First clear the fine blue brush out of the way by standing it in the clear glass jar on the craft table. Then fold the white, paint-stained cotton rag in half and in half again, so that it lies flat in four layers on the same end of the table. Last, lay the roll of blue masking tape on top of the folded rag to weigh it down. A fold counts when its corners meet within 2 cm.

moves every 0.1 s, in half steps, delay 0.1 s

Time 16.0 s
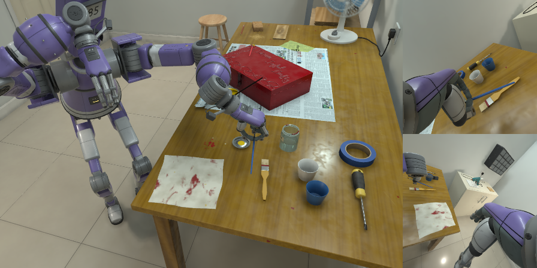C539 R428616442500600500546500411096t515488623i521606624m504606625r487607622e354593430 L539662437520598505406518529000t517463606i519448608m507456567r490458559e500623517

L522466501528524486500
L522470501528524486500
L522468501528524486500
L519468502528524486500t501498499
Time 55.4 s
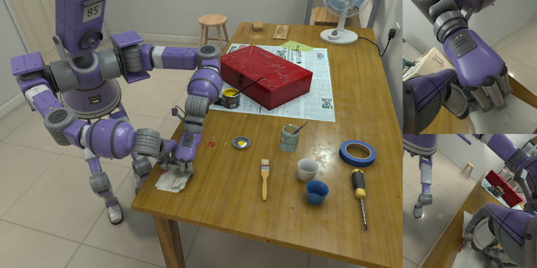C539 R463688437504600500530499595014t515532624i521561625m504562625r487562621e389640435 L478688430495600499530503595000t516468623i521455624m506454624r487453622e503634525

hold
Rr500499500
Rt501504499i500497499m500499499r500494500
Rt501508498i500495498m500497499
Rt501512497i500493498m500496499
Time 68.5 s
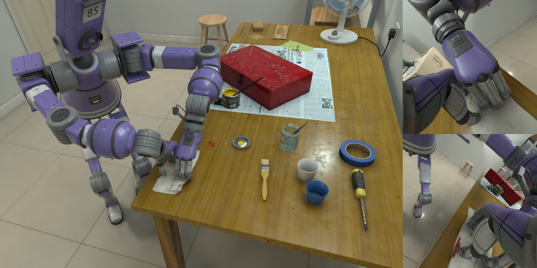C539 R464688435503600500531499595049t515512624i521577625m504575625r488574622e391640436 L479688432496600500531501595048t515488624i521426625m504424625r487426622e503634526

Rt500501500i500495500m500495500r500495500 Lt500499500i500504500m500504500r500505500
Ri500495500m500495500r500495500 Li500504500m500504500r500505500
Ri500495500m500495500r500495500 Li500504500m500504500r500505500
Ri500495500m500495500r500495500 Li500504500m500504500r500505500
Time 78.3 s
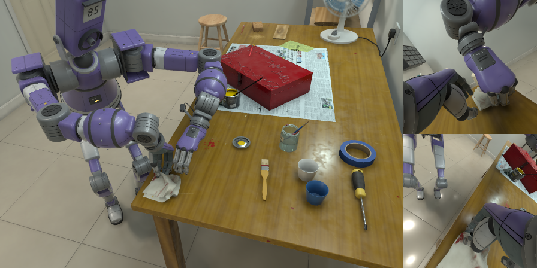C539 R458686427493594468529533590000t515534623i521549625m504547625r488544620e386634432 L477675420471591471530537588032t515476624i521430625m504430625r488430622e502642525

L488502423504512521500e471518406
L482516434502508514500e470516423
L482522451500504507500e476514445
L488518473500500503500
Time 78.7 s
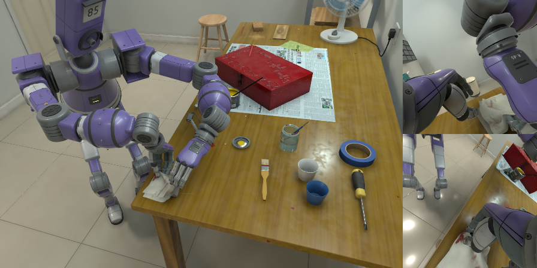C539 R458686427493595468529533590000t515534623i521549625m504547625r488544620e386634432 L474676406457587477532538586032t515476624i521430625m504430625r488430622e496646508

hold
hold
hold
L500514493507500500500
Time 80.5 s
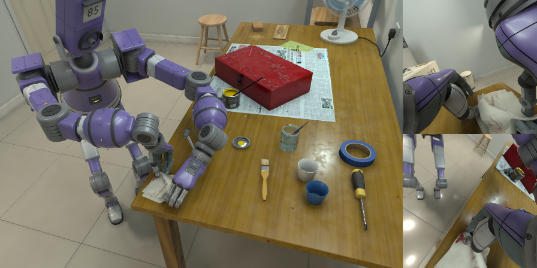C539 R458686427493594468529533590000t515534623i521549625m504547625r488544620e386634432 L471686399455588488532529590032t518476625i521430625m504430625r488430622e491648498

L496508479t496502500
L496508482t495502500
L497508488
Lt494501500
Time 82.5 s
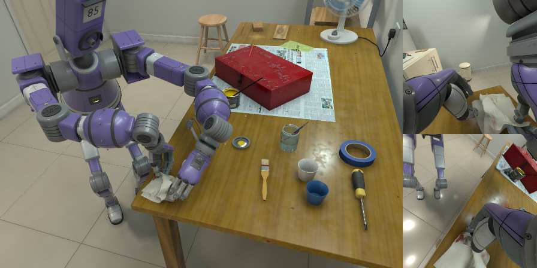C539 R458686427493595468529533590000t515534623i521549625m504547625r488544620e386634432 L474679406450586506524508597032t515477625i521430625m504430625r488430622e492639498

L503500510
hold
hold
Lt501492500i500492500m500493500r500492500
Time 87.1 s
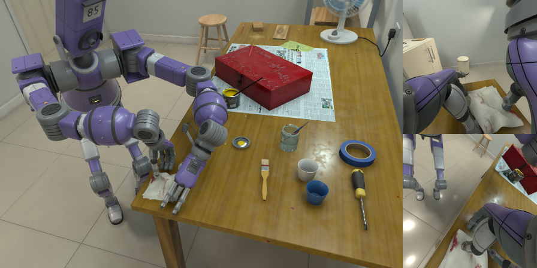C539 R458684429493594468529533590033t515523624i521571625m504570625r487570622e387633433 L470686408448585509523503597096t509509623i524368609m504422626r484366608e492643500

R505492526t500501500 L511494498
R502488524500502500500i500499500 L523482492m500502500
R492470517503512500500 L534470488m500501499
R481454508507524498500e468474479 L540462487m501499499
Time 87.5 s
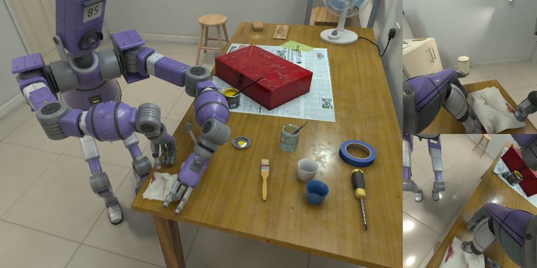C539 R459681434492595469532532589032t515524624i521570625m504570625r488570622e386631432 L474683407448585510523502597096t509509623i524368609m503424626r484366608e491641497

R466452492508532496500 L542462487
R457464478508536496500 L537466488
R449478464510538497500 L523480492
R447488458511538496500 L508494496
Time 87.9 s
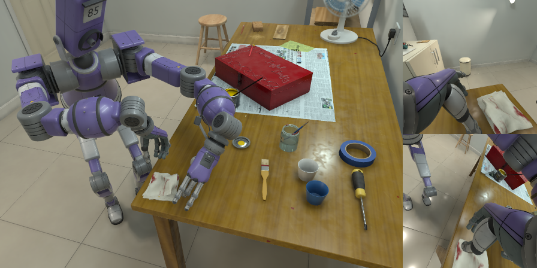C539 R450673431488596477554526580031t515524624i521570625m504570625r488570622e374628425 L481677405448585510523502597096t509509623i524368609m504423625r484366608e487638491

R444494455511538496500
R442494454510538497500e422500474
R448494459508534499500e433496482
R455494464507530498500e438500486
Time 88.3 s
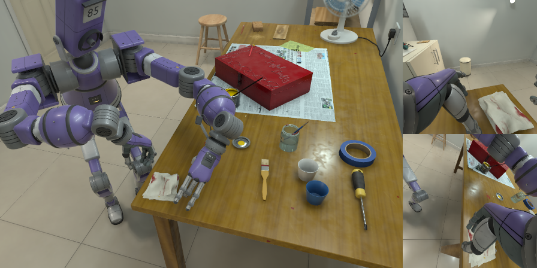C539 R439672422486598487574520564031t515524624i521570625m504570625r488570622e358628420 L481677405448585510523502597096t509509623i524368609m504423625r484366608e487638491

R472498477504518498500e463502492
hold
L502498501
hold
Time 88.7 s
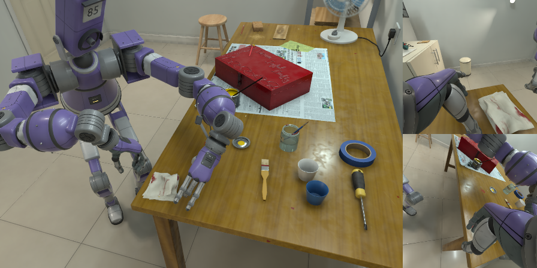C539 R435671420486598490579518559031t515524624i521570625m504570625r488570622e353628419 L481677405448585510523502597096t509509623i524368609m504423625r484366608e487638491

R502502497500500500500 L497502500
R513508482492508497500 L490508503500504500500
R525514466485516494500 L484516505500508500500
R533520452477522490500 L475522506500512500500
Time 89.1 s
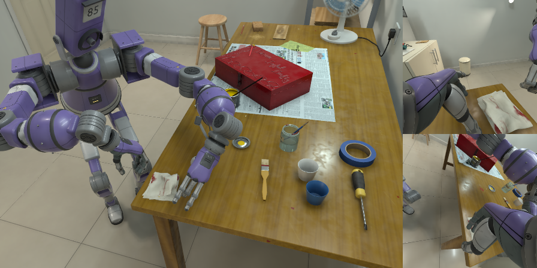C539 R438673416487598485583519553031t515524624i521570625m504570625r488570622e354629419 L480678406449585512526502597096t509509623i524368609m504423625r484366608e487639491

R538522446476524489500 L472524507501514498500
R542524444474526488500 L471524508503512500500
R541528446476524489500e519500504 L474524508502510501500
R531538456483516492500e518506503 L480524507502508501500
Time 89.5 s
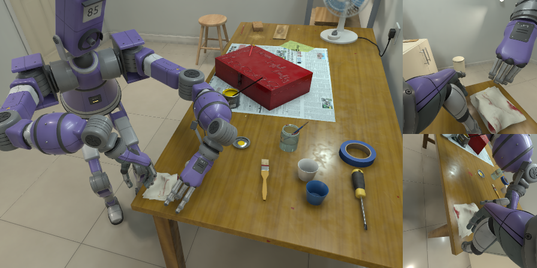C539 R446678404490595471592520535031t515524624i521570625m504570625r488570622e357629419 L474683407450585517534501594096t509509623i524368609m504423625r484366608e486642491

R522544467 L486520505
R512542481 L490516503e504502505
R506532492498500499500 L493510502
R501518498 L496506502
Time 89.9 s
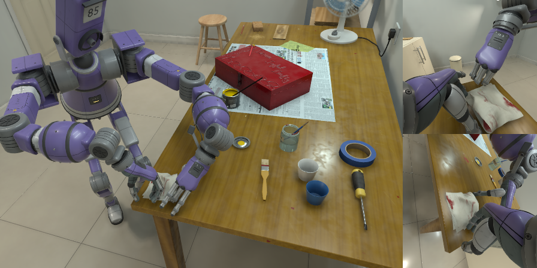C539 R449686399491594468593520531031t515524624i521570625m504570625r488570622e360633420 L472687408450585518535501593096t509509623i524368609m504423625r484366608e487642492

Lm500499500
Lm499498500
Lm499498501
R497504500i501502501 Lm498497502
R494504505
R488504509 Lm499496502
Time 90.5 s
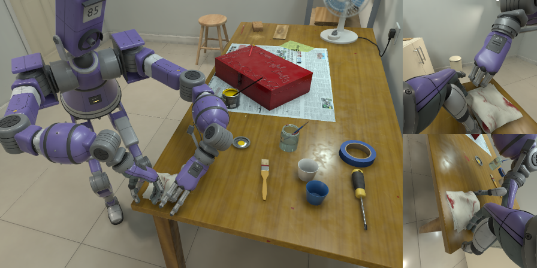C539 R449686400491594468593519531031t515524624i521569625m504570625r488570622e360633420 L471687408450585518536501593096t509509623i524368609m504423625r484366608e487643492

R483504510 Lm500495502
R481506506 Lm500494501
R481506506 Lm501494501
R481506506
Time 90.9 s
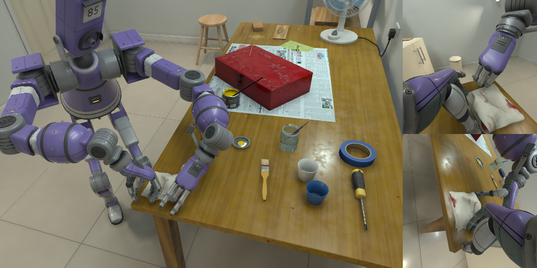C539 R446686401492594468593519531031t515524624i521570626m504570625r488570622e356633419 L471686408450585518536502593096t509509623i524368609m504422626r484366608e487643492

R486506502 Lm500495500
Lm499497500
Lm498499499
Lm497502500
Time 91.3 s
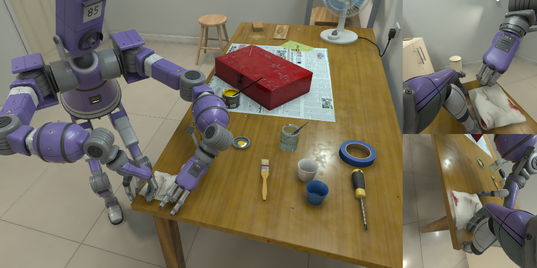C539 R445686402492594468593519531032t515524624i521570626m504570625r488570622e354633419 L471687408450585518536501593096t509509623i524368609m504420625r484366608e487643492

L503502500m497504500
R498506499 L503494500m498505501
R501504498i500501500 L500488500501502498500m500506501
R502504497 L488484496502508494500m502503501
L478486493503516492500m502499500
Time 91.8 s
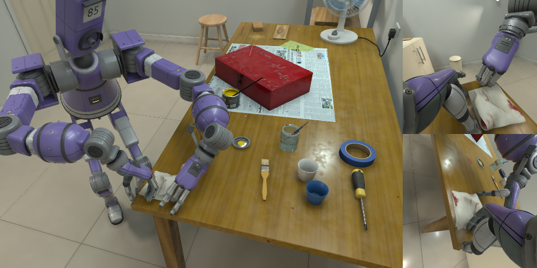C539 R445686402491594468593519531031t515524624i521569625m504570625r488570622e355633419 L471685408451585519537501593096t509509623i524368609m502426626r484366608e487641491

L478496493505516494500m501496500
L486504495504512495500
L494504498
L497500498
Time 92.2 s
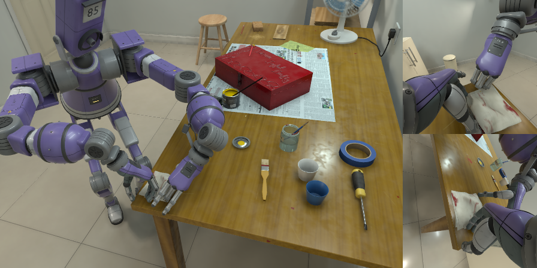C539 R445686402491594468593519531031t515524624i521569625m504570625r488570622e355633419 L468684407457587525545497589096t509509623i524368609m504423626r484366608e482640486

R500502500 Lm500500499
Ri500502500
L500502500
Ri500503500 L501506498
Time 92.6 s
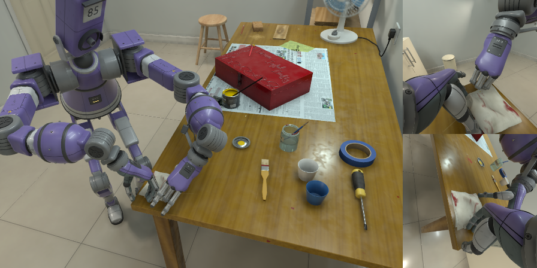C539 R445686402491594468593519531031t515524624i521570625m504570625r488570622e355633419 L467684407457587525546497589096t509509623i524368609m504423625r484366608e482640486

L502512497
L500516497
L498514499
R500502500 L500510500
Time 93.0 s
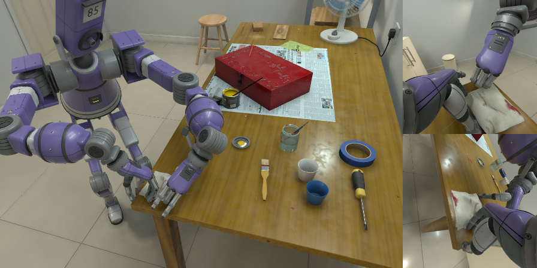C539 R445686402491594468593520531032t515524624i521570625m504570625r488570622e355633419 L468686407457587525545497589096t509509623i524368609m504423624r484366608e481641485

Ri501502501 Lm500499501
L508506499m500498502
L514506498m499497503
L517506498
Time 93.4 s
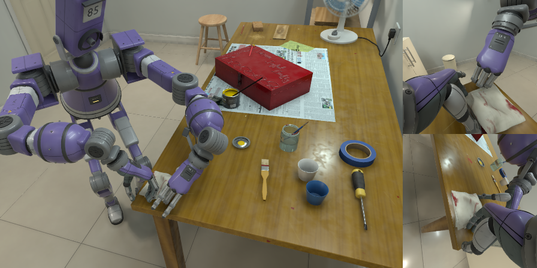C539 R445686402491594468593519531032t515524624i521570625m504570625r488570622e355633419 L469686406457587524546498589096t509509623i524368609m505423626r484366608e480641484

L520508500m497496502
Ri500501501 L522508504m496497501
L521510506m496498499
L515510504504500498500m496501498
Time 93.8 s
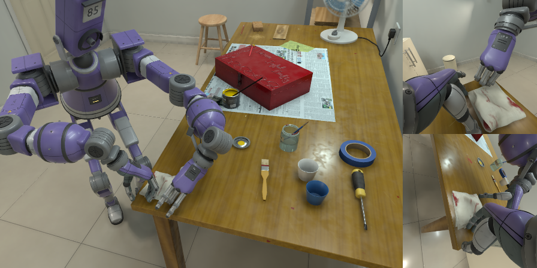C539 R445686402491594468593519531031t515524624i521570626m504570625r488570622e355633419 L472686407457587524546498589096t509509623i524368609m503419626r484366608e478641482

Ri500501500 Lm498505497
Lm499507498
Lm501508500
L503504502m503506502
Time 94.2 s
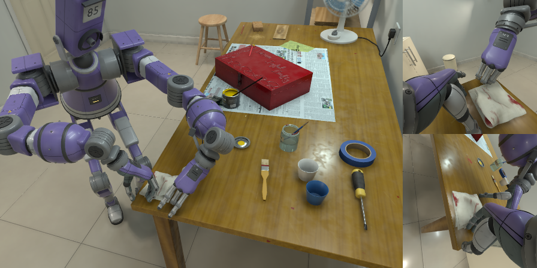C539 R445686402491594468593519531031t515524624i521570626m504570625r488570622e355633419 L473687407457587525546497589096t509509623i524368609m502425623r484366608e477641481

R498496499 L504490505m504504502
R498488499i500502500 L504474508501500498500m505499503
R493480502 L501458516499500492500m502494502
R485476506i500499499 L492456527499500484500m498494500e557464558
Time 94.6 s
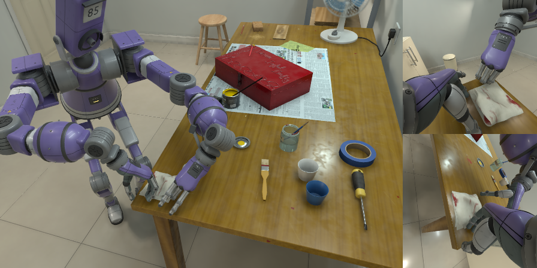C539 R445684402491594468593520531032t515524624i521571626m504570625r488570622e355632419 L473682408459588525546496589096t509509623i524368609m507426627r484366608e481639485

R477478510 L487466540501500476500
R472482511i500499500 L481480546500500470500
R468488513 L476486549500500467500
R469486514 L474486548498500469500
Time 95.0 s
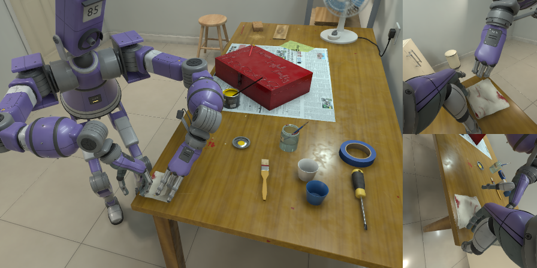C539 R439680404491594468593520531032t515524624i521570625m504570625r488570622e349630418 L471677417478594525544487589096t509509623i524368609m505422626r484366608e492631499

R472488514 L475488546498502469500
R476490512 L478492539499502472500
R485496506 L486494525e507476520
hold
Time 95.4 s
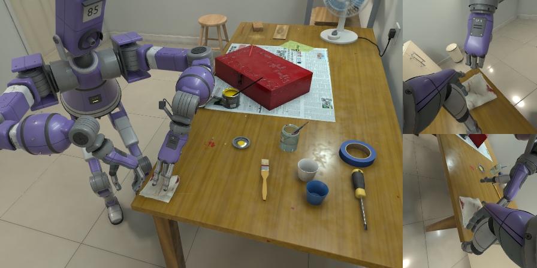C539 R434678407491594467593520531031t515524624i521570625m504570625r488570622e344629418 L467675425496597524541480589096t509509623i524368609m505422626r484366608e496625506

R500500500 L499500502500500500500
hold
L500500500
Lt502494501i499506505r501507505
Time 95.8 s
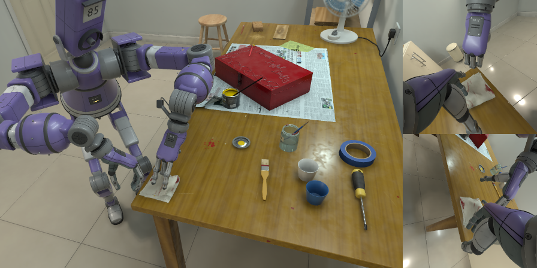C539 R434678407491594468593520531031t515524624i521570625m504570625r488570622e344629418 L467675425496597524541480589096t509509623i524368609m505422626r484366608e496624507

Lt503489502i498511508r502514509
Lt504477504i498514509r501514509
Lt503476504i499514508r500515507
Lt502481502i500515507r500516506
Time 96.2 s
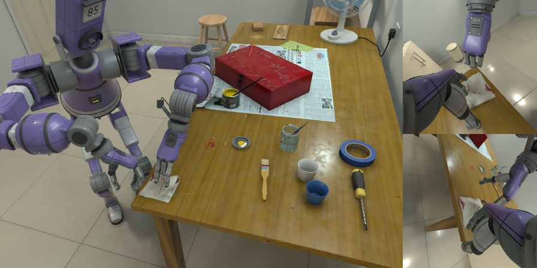C539 R434678407491594468593520531031t515524624i521570625m504570625r488570622e344629418 L467675425496597524541480589071t513488627i522383619m505422626r486383619e496624507

Lt501489500i500515506r500516505
Lt501492499i500516505r501516504
Lt502491498i499515504r501516503
Lt502491498i499511502r501513501
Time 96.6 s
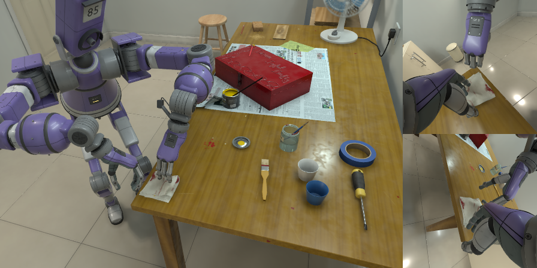C539 R434678407491594468593520531031t515524624i521570625m504570625r488570622e344629418 L467675425496597524541480589046t515474627i522404627m505422626r487405625e496624507

Lt502492498r501509500
Li500503500r500506499
Lt500498499i500504500r500506499
Li500504500r500505498
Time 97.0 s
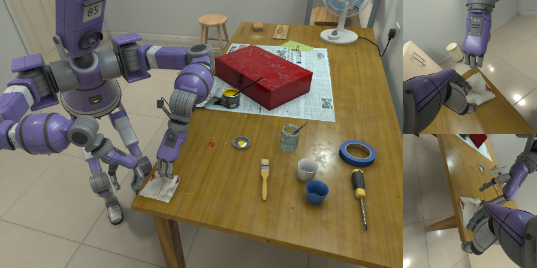C539 R434678407491594468593520531031t515524624i521570625m504570625r488570622e344629418 L467675425496597524541480589035t516466625i521411628m505422626r487416624e496624507

L500502500i500504500r500505498
L499514504i500504499r500504498
L500526507
L501534508i500503499
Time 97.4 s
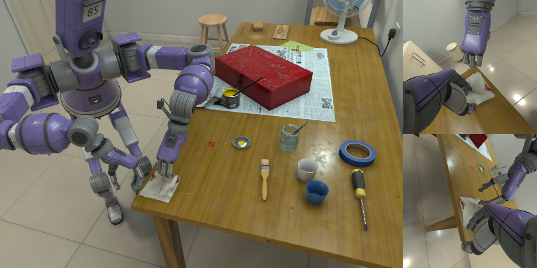C539 R434678407491594468593520531031t515524624i521570625m504570625r488570622e344629418 L467678426496597524541480589032t516466624i521417627m505422626r487422621e496625507

L501534506i500505499
L499532502
L496524495
L495514486
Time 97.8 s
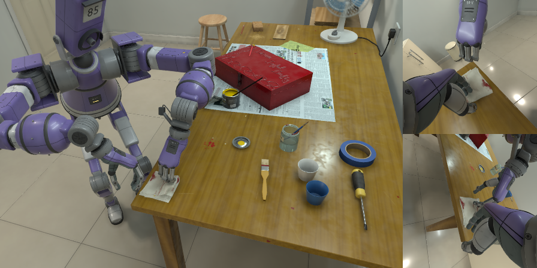C539 R434678407491594468593520531031t515524624i521570625m504570625r488570622e344629418 L467684426496597524541480589029t516466624i521422626m505422626r487422621e497628507

L494506481
L494500478
L493500480
L493500480
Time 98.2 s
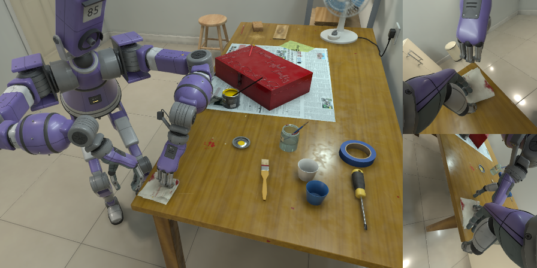C539 R434678407491594468593520531031t515524624i521570625m504570625r488570622e344629418 L466685422496597524541480589029t516466624i521422626m505422626r487422621e495629503

L494500481
L497500488
hold
hold
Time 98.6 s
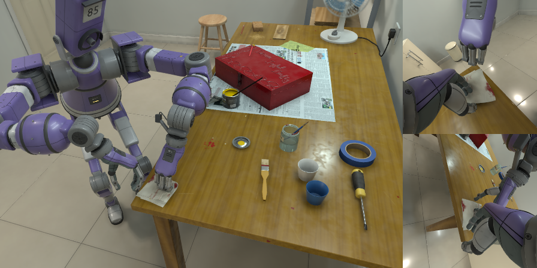C539 R434678407491594468593520531031t515524624i521570625m504570625r488570622e344629418 L465685420496597524541480589029t516466624i521422626m505422626r487422621e494629501

L506500505500498500500
L513500510501494498500e506492512
Re500492500 L520500513500492500500e508490516
L520500513500490500500
L520500513500490500500
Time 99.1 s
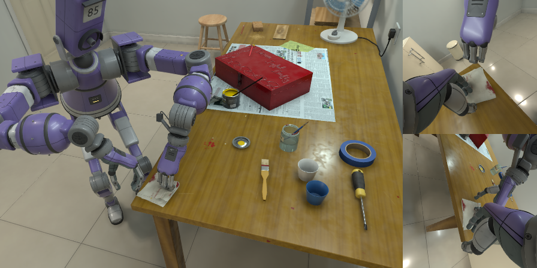C539 R434678406491594468593520531031t515524624i521570625m504570625r488570622e344628418 L468685421495597524537480591029t516466624i521422626m505422626r487422621e495628504

L518502513500492500500
L518502513500492500500
L518498513500492500500
L514486505
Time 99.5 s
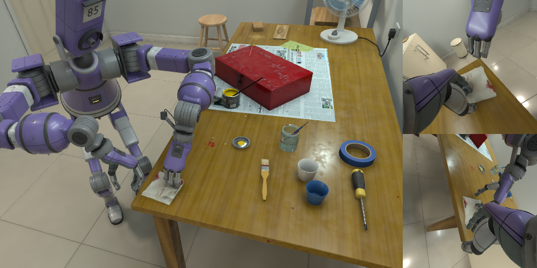C539 R434678407491594468593520531031t515524624i521570625m504570625r488570622e344628418 L471685424494597523531480593029t516466624i521422626m505422626r487422621e497628508

L508476496
L512470481502502504500
L520472467501506508500
L526478455500508510500
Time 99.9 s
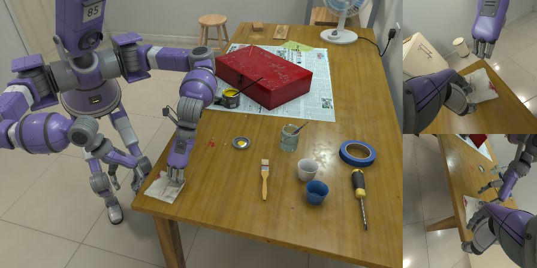C539 R434678407491594468593520531031t515524624i521570625m504570625r488570622e344628418 L474680422492597524531480593029t516466624i521422626m505422626r487422621e495627505

L530484447499508512500
L527488450500508510500
L523490460500506507500
L512494477499504504500
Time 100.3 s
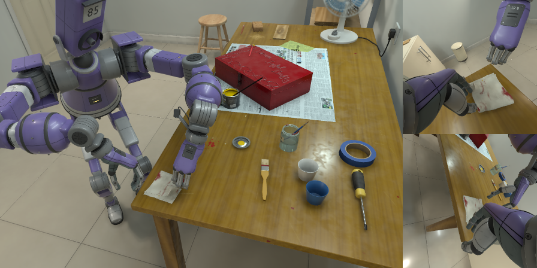C539 R434678407491594468593520531031t515524624i521570625m504570625r488570622e344628418 L479677412486596525538482591029t516466624i521422626m505422626r487422621e488629493

hold
hold
hold
R518504493 L490506487497500490500
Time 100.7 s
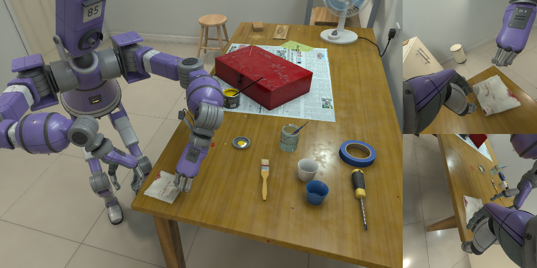C539 R434678407491594468593520531031t515524624i521570625m504570625r488570622e344628418 L480676411485596525540483590029t516466624i521422626m505422626r487422621e487630492

R538506489 L479514474496500479500e490484490
R552508487 L471520468495500474500
R554510485 L470522470494500471500
R547522488 L473530480496500479500
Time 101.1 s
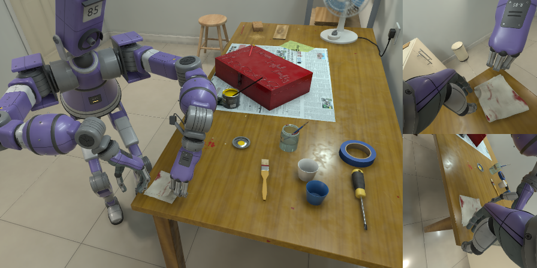C539 R442680404491594468593520531031t515524624i521570625m504570625r488570622e354629419 L477679406498598522537480591029t516466624i521422626m505422626r487422621e485627489

R537530490 L477534490497500488500
R522532494 L487534500
R510526497 L496524502
R501516498 L499514502
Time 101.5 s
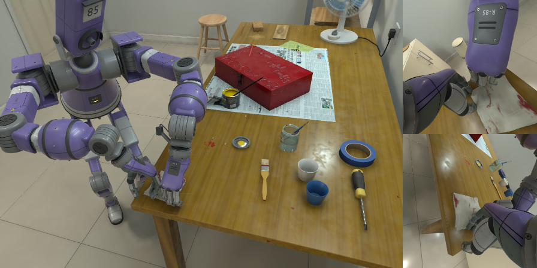C539 R449685402491594468593520531031t515524624i521570625m504570625r488570622e359633420 L473686404506598520535479591029t516466624i521422626m505422626r487422621e485629489

hold
hold
hold
L502500501
L500494503
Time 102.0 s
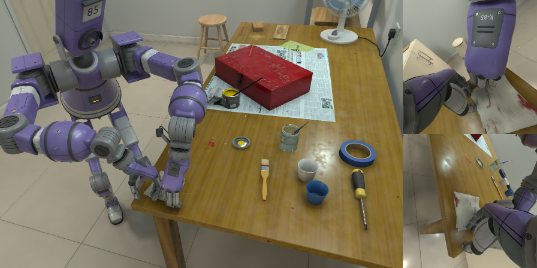C539 R449686403491594468593519531031t515524624i521569625m504570625r488570622e359633420 L473686404506598519535480591029t516466624i521423626m505422626r487422621e485629489

L498492503
L495496504
Ri500501500 L496504502
L499510502
